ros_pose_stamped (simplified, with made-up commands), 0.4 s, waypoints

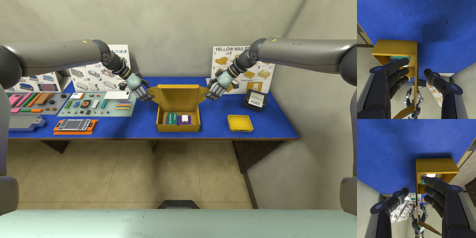R 681 -160 163, 1 58 -82, -100 -3 -4, 32, tips 0 -26 145, 23 24 147, 0 24 147, -23 23 147. L 681 157 154, 2 -57 -82, 100 -1 4, 32, tips 0 25 145, 23 -24 146, 0 -24 146, -23 -24 146. Base. Head 0 52. Camera 132 0 641, 61 0 -79, 0 -100 0
right_pose: {position: {x: 0.6813, y: -0.1598, z: 0.1631}, orientation: {x: -0.689, y: 0.658, z: 0.204, w: 0.224}}
right_gripper: {position: 0.0324}
right_thumb: {thumb_x: 0.0000, thumb_y: -0.0257, thumb_z: 0.1452}
right_index: {index_x: 0.0230, index_y: 0.0240, index_z: 0.1466}
right_middle: {middle_x: 0.0000, middle_y: 0.0244, middle_z: 0.1467}
right_ring: {ring_x: -0.0230, ring_y: 0.0234, ring_z: 0.1466}
left_pose: {position: {x: 0.6807, y: 0.1567, z: 0.1536}, orientation: {x: 0.684, y: 0.667, z: -0.197, w: 0.221}}
left_gripper: {position: 0.0316}
left_thumb: {thumb_x: 0.0000, thumb_y: 0.0254, thumb_z: 0.1449}
left_index: {index_x: 0.0230, index_y: -0.0243, index_z: 0.1464}
left_middle: {middle_x: 0.0000, middle_y: -0.0238, middle_z: 0.1463}
left_ring: {ring_x: -0.0230, ring_y: -0.0242, ring_z: 0.1465}
base: {forward: 0.0000, left: 0.0000, turn_left: 0.000}
head: {pan: 0.001, tilt: 0.907}

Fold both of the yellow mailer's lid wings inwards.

right_pose: {position: {x: 0.6820, y: -0.1548, z: 0.1558}, orientation: {x: -0.688, y: 0.659, z: 0.204, w: 0.226}}
right_thumb: {thumb_x: 0.0000, thumb_y: -0.0261, thumb_z: 0.1456}
right_index: {index_x: 0.0230, index_y: 0.0240, index_z: 0.1462}
right_middle: {middle_x: 0.0000, middle_y: 0.0247, middle_z: 0.1468}
right_ring: {ring_x: -0.0230, ring_y: 0.0237, ring_z: 0.1467}
left_pose: {position: {x: 0.6807, y: 0.1569, z: 0.1535}, orientation: {x: 0.684, y: 0.667, z: -0.197, w: 0.221}}
left_gripper: {position: 0.0321}
left_thumb: {thumb_x: 0.0000, thumb_y: 0.0253, thumb_z: 0.1450}
left_index: {index_x: 0.0230, index_y: -0.0245, index_z: 0.1462}
left_middle: {middle_x: 0.0000, middle_y: -0.0240, middle_z: 0.1465}
left_ring: {ring_x: -0.0230, ring_y: -0.0248, ring_z: 0.1464}
base: {forward: -0.0001, left: 0.0000, turn_left: 0.000}
